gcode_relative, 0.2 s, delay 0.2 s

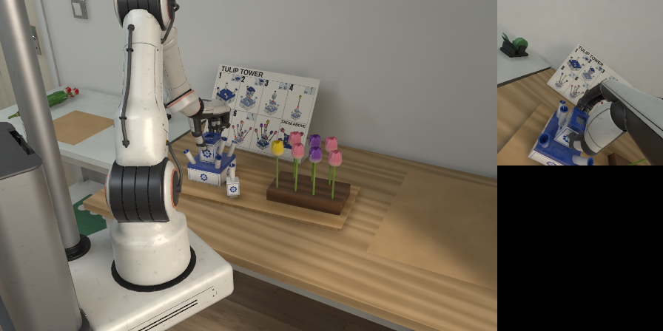R 514 489 148, 20 14 -97, 86 45 24, 53, tips 22 29 176, 34 103 178, 9 103 178, -15 61 79, -32 60 72. Base. Camera -253 -751 850, 52 70 -49, 79 -61 -2

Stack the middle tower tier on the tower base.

G91 G1 X0.0 Y0.0 Z0.0 A0.0 B0.0 C0.0 S61.5
M100 (middle) 0.0 1.4 0.0
